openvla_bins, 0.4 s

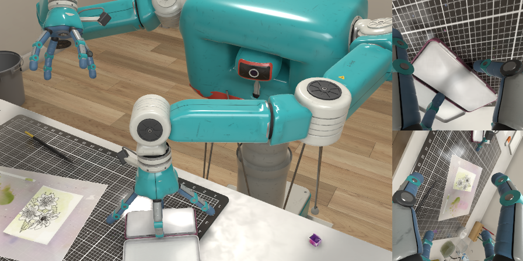R -276 -129 961, 5 100 -8, -68 -3 -73, 124, tips 0 -69 124, 68 0 123, 0 68 123, -68 0 123. L -68 168 863, 3 87 49, -7 -49 87, 63, tips 0 38 118, 92 0 112, 0 -38 118, -96 0 109. Camera 662, -1 -81 -59

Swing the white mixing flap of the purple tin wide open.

128 128 128 128 128 128 252 128 128 128 128 128 128 128 128 128 128 128 128 128 126 127 128 128 128 127 128 128 128 128 128 128 128 128 128 128 128 128
